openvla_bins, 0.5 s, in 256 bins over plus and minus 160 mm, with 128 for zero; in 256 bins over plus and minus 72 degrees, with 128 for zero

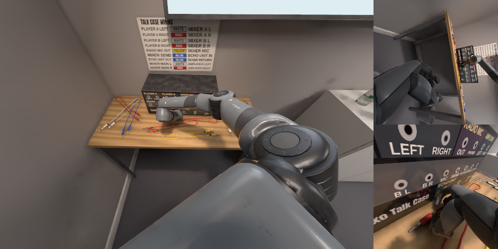R -88 -49 896, -21 29 93, 87 -39 32, 12, tips 17 27 108, 26 66 109, 6 44 75, -13 40 67. L -142 531 479, 70 -66 27, 54 24 -81, 24, tips 16 -27 124, 25 -67 125, 6 -67 125, -14 -67 121. Base. Head -32 52. Camera 1491, 0 -61 -79

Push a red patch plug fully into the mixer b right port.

127 134 136 128 128 128 31 128 128 128 128 128 128 128 128 128 128 128 128 128 128 128 128 128 128 63 128 128 128 128 128 128 128 128 128 128 128 128 128 128 128 128 128
